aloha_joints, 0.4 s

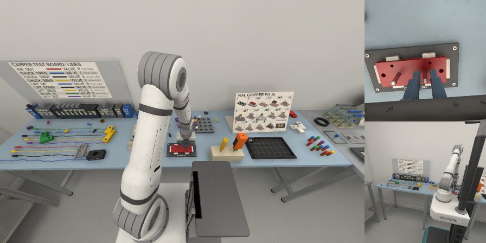R joints 113 30 128 1 22 -25, -99 -373 50, 0 0 -100, -100 -1 0, 18. Torso joints 525. Base. Head -90 46. Camera -77 69 737, 0 -70 -72, -100 0 0
[1.975, 0.522, 2.240, 0.013, 0.377, -0.429, 0.17, 0.525, 0.000, 0.000, 0.000, -1.571, 0.800]

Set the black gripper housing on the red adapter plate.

[1.916, 0.386, 2.266, 0.009, 0.486, -0.375, 0.53, 0.525, 0.000, 0.000, 0.000, -1.569, 0.800]
